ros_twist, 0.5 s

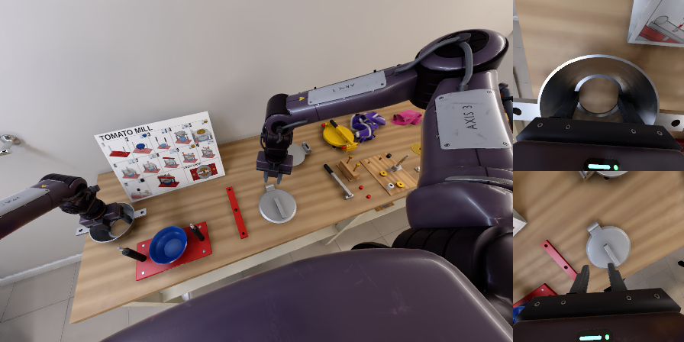R 454 -203 178, 0 0 -100, -49 -87 0, 34. L 552 401 19, 0 0 -100, 0 -100 0, 71. Base. Head -20 53. Camera 127 -24 726, 56 -20 -80, -34 -94 0

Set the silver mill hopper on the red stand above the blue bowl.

right_twist: {linear: {x: 0.000, y: 0.000, z: 0.000}, angular: {x: 0.00, y: 0.00, z: 0.00}}
right_gripper: {position: 0.034}
left_twist: {linear: {x: 0.006, y: -0.012, z: 0.045}, angular: {x: 0.00, y: 0.01, z: 0.00}}
left_gripper: {position: 0.110}
cmd_vel: {linear: {x: 0.000, y: 0.000}, angular: {z: 0.000}}
head: {pan: 0.00, tilt: 0.00}
